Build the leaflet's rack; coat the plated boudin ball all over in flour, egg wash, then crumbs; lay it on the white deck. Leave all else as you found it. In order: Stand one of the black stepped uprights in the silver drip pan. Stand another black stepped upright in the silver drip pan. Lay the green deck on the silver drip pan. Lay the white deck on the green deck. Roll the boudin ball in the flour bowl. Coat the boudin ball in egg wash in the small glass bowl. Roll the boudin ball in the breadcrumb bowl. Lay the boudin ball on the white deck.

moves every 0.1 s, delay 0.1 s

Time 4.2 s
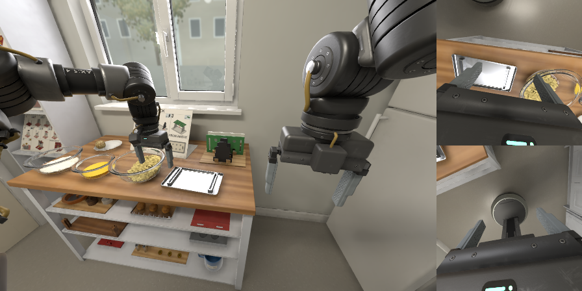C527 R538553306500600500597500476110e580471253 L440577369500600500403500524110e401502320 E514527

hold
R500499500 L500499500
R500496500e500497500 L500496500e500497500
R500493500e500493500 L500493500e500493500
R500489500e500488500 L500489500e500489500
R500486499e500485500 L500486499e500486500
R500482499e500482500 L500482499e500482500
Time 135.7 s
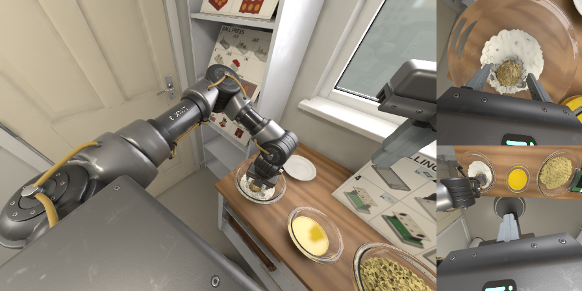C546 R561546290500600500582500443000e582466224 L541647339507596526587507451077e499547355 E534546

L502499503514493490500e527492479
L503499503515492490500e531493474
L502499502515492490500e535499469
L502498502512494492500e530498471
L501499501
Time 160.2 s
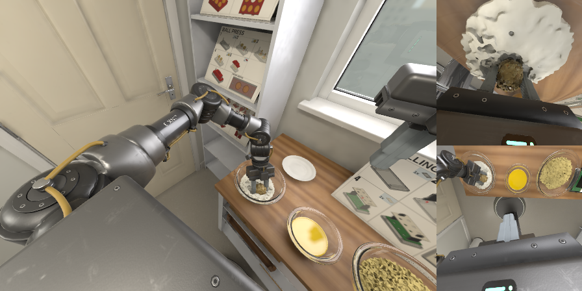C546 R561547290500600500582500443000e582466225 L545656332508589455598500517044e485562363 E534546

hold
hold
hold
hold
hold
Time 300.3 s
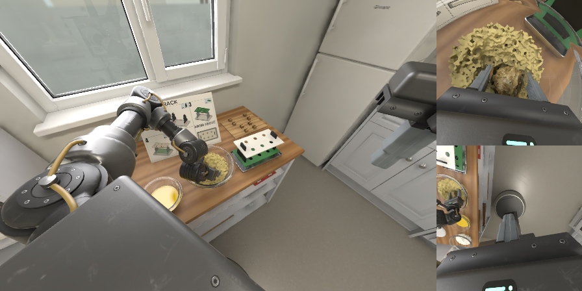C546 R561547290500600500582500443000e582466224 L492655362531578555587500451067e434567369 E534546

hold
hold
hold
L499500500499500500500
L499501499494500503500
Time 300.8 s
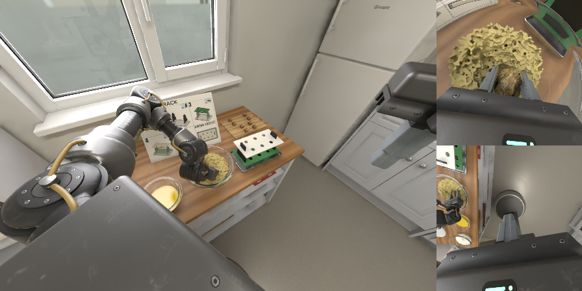C546 R561547290500600500582500443000e582466224 L491654362531578555587500451046e433567369 E534546

L497502498488500507500
L496502498484500509500
L495501498483500509500
L495501498483500509500
L495501498484500509500
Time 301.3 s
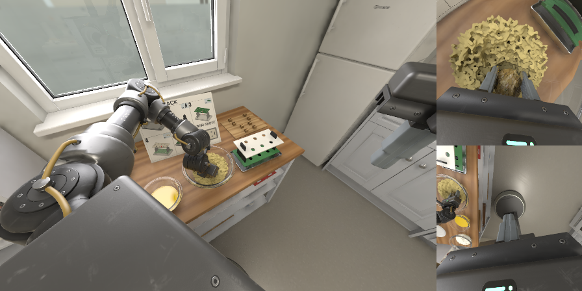C546 R561547290500600500582500443000e582466225 L490655361520591536587500451045e432559370 E534546

L496501498484500510500
L497500498483500509500
L496500498483500509500
L495499498483500509500
L495500497484500509500
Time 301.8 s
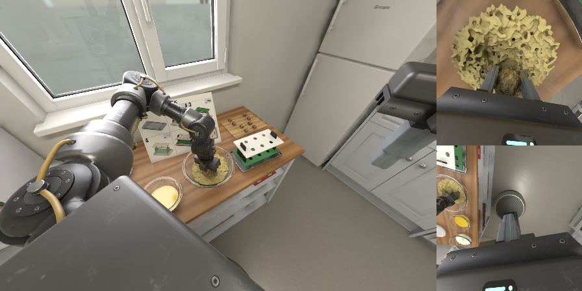C546 R561547290500600500582500443000e582466224 L488656360507599511587500451045e434555370 E534546

L495500497484500509500e514495503
L496499497483500509500
L496499498484500510500
L495499498484500509500
L495499498485500509533
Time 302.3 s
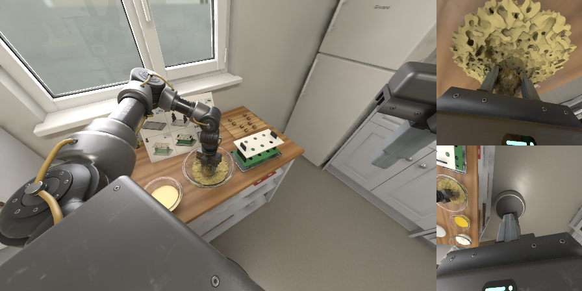C546 R561547290500600500582500443000e582466224 L485656359491598483587500451045e441554371 E534546

L498499499490500505500
L500500499496500502500
L499500499
hold
hold
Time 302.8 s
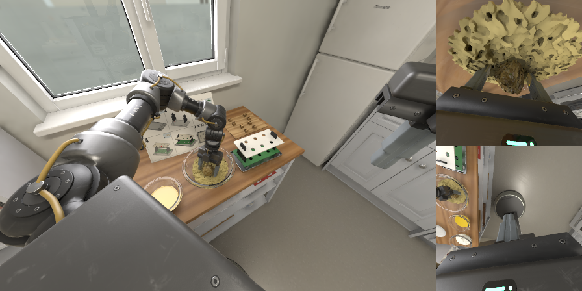C546 R561547290500600500582500443000e582466224 L484655358483593469587500451078e447555371 E534546

L500500500501500500500
L501496502506500497500
L502491503512500493500
L502488504516500491500
L502488503517500491500
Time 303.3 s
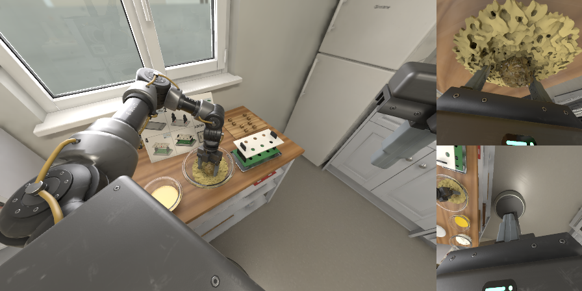C546 R561547290500600500582500443000e582466224 L484654359487596476587500451078e442553371 E534546

L502488503516500491500
L503488504516500491500
L503492504516500491500e486495498
Re500500500 L502496504517500491500e488498498
L502498504516500491500
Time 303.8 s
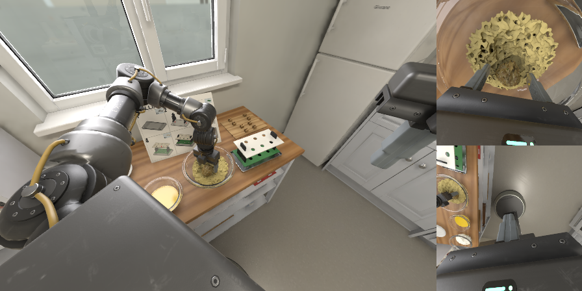C546 R561548290500600500582500443000e582466225 L486649361504600508587500451078e431550370 E534546

L502499504516500491500
L503498504517500491500
L502500503517500491500
L502500503516500491500
L502499504516500491500
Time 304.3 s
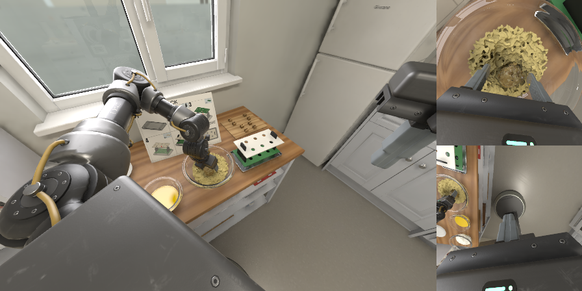C546 R561547290500600500582500443000e582466224 L487648363519592535587500451078e428554369 E534546

L502499504517500491500
L502499503516500491500
L501499502510500494500
hold
L500499500501500499500
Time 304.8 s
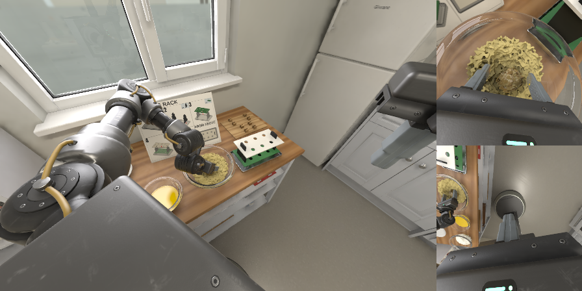C546 R561547290500600500582500443000e582466224 L488647365530578554587500452078e426562369 E534546

hold
hold
hold
hold
hold
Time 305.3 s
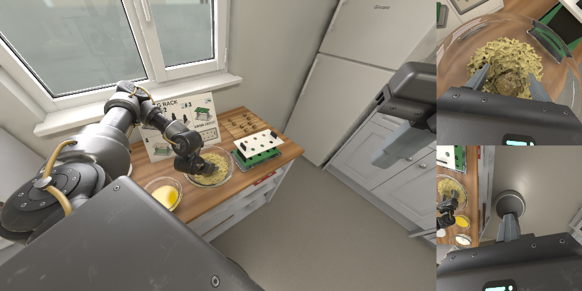C546 R561547290500600500582500443000e582466224 L488647365531578555587500452078e425562368 E534546

hold
hold
hold
hold
hold
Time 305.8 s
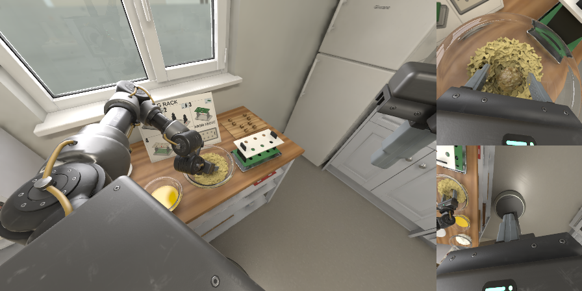C546 R561547290500600500582500443000e582466224 L488647365531578555587500452078e425562368 E534546

hold
hold
hold
hold
hold
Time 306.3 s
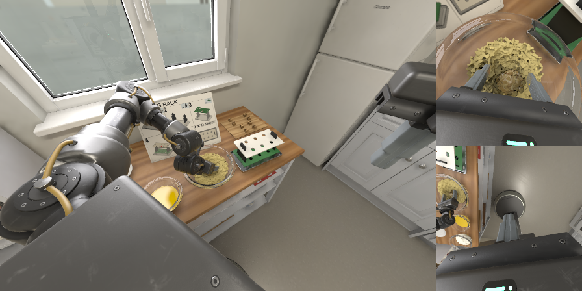C546 R561547290500600500582500443000e582466224 L488647365531578555587500452078e425562368 E534546

hold
hold
hold
hold
hold
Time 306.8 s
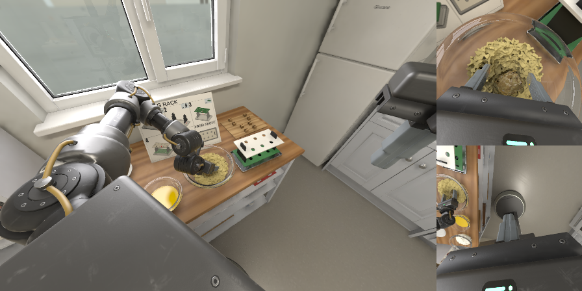C546 R561547290500600500582500443000e582466224 L488647365531578555587500452078e425562368 E534546

hold
hold
hold
hold
hold
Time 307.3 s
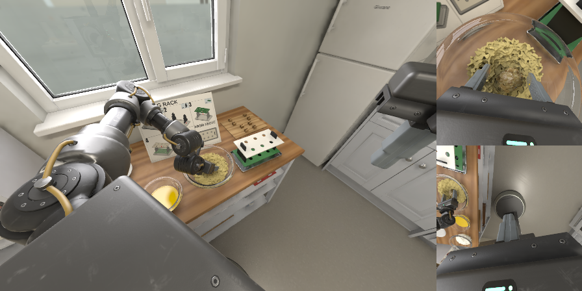C546 R561547290500600500582500443000e582466224 L488647365531578555587500452078e425562368 E534546

hold
hold
hold
hold
hold
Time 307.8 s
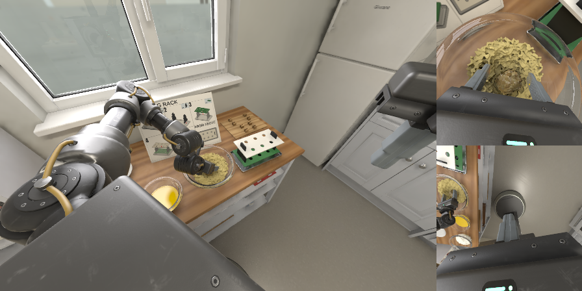C546 R561547290500600500582500443000e582466224 L488647365531578555587500452078e425562368 E534546

hold
hold
hold
hold
hold
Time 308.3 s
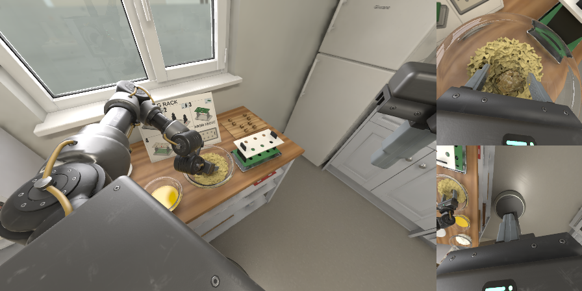C546 R561547290500600500582500443000e582466224 L488647365531578555587500452078e425562368 E534546

hold
hold
hold
hold
hold
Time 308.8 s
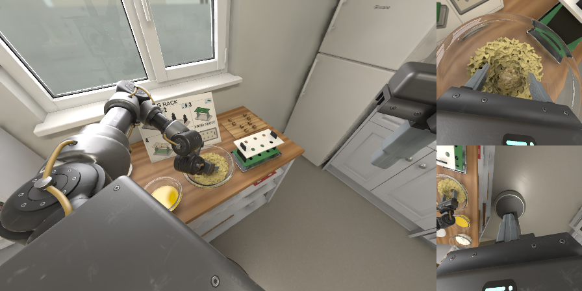C546 R561547290500600500582500443000e582466224 L488647365531578555587500452078e425562368 E534546

hold
hold
hold
hold
hold
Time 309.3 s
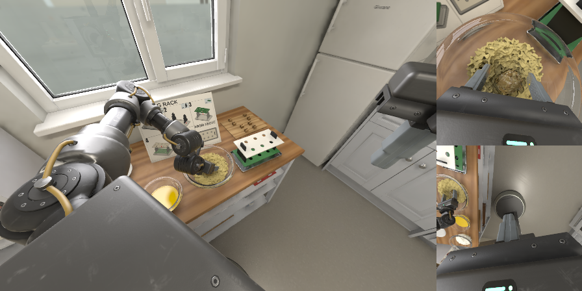C546 R561547290500600500582500443000e582466224 L488647365531578555587500452078e425562368 E534546

hold
hold
hold
hold
hold
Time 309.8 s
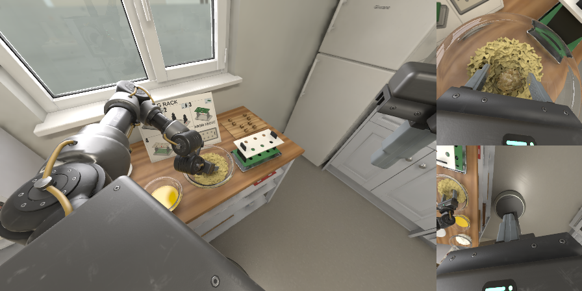C546 R561547290500600500582500443000e582466224 L488647365531578555587500452078e425562368 E534546

hold
hold
hold
hold
hold
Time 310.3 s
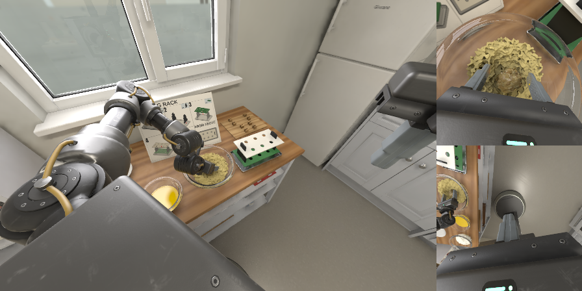C546 R561547290500600500582500443000e582466224 L488647365531578555587500452078e425562368 E534546

hold
L500502498499496501500
L500503497497492501500
L502502498496487501500e580475508
L500503498496484502500
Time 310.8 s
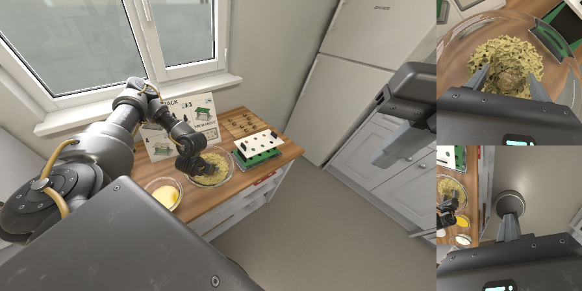C546 R561547290500600500582500443000e582466224 L488648364528579555590499456078e436559370 E534546

L499502499496483502500
L498503498495482502500
L498503497495481502500e545486493
L499504496495482502496e542484492
L501506496496484502500e529491493
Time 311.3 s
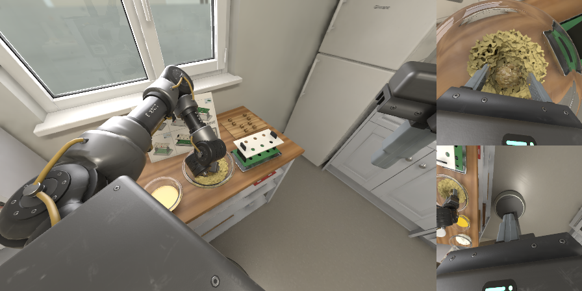C546 R561547290500600500582500443000e582466224 L487649363510584554599499483078e465551369 E534546

Re500501500 L501510496496487501489e514500496
L500514498497492501500
L498516501
L499510501
hold
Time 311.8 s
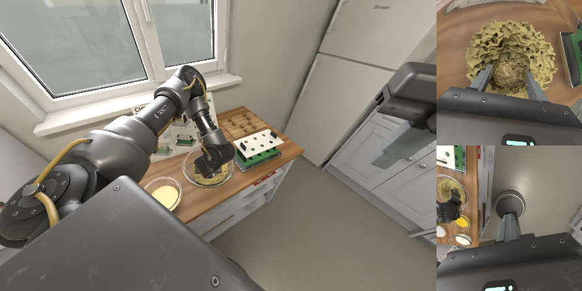C546 R561547290500600500582500443000e582466224 L487655362499587550600500502067e472552368 E534546

hold
L500499500500500500477
L500500500
hold
hold
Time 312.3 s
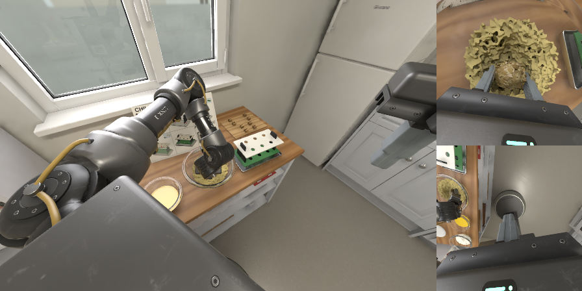C546 R561547290500600500582500443000e582466225 L487656362499587550600500502046e472553368 E534546

L500500500499500500500
L500501498492500500500
L500501497484500499500e440499512
L500501497480500499500e426509511
L499502497479500499500
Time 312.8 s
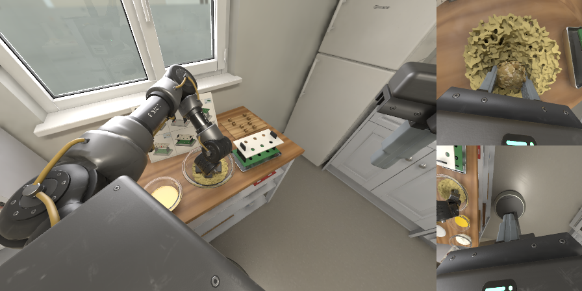C546 R561547290500600500582500443000e581466225 L487656361499591541600501502045e461551370 E534546

L500501497478500499500
L502501496478500499500
L502499496478500499500
L501499496479500499500
L500500496479500499500
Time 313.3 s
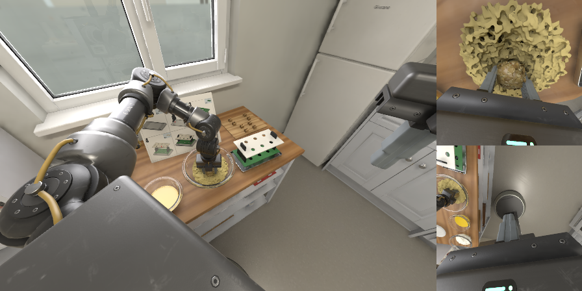C546 R561547290500600500582500443000e582466225 L487657359499600505600501502045e439553371 E534546

L500500496479500499500
L500500496479500499500
L501499496480500499500
L501499497486500500500
L500499499494500500500
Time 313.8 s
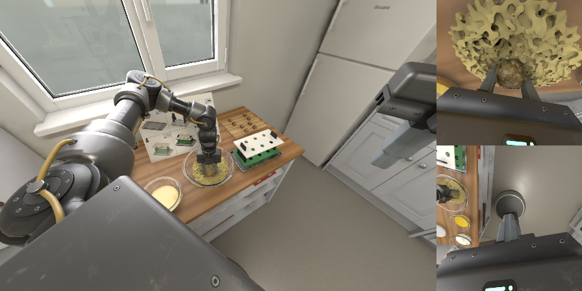C546 R561547290500600500582500443000e582466225 L488656357501595469600500502045e437556371 E534546

hold
hold
hold
hold
hold
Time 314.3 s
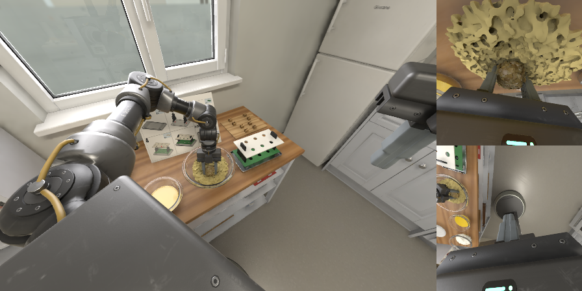C546 R561547290500600500582500443000e582466225 L488656357501593464600500502045e437556371 E534546

hold
hold
L500500500500500500497
L500500500500500500496
L500498500500500500509
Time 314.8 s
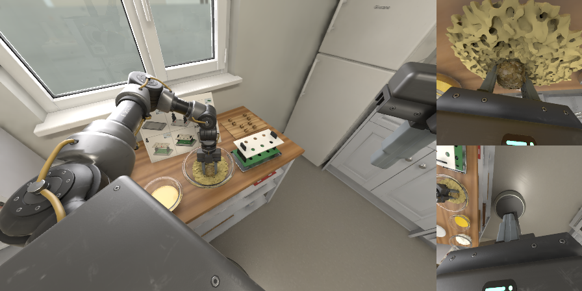C546 R561547290500600500582500443000e582466225 L488656357501593464600500502045e437556371 E534546

L500488499
L500485499
L501490500
L500497500
hold
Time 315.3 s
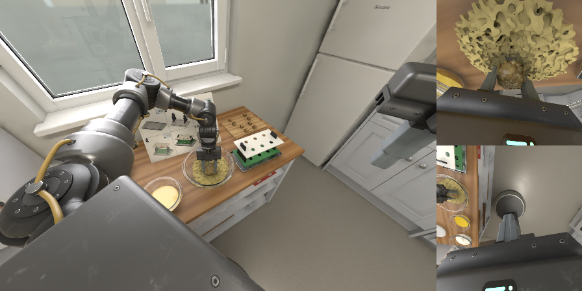C546 R561547290500600500582500443000e582466225 L488652357501593464600500502044e436554371 E534546

L500500500
hold
hold
hold
hold
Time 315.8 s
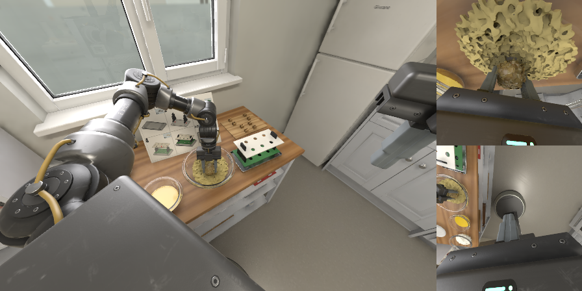C546 R561547290500600500582500443000e582466225 L488652357501593464600500502044e436554371 E534546

hold
L501497500
L502491501501501500500
L507477504503502499500
L513463508505502497500
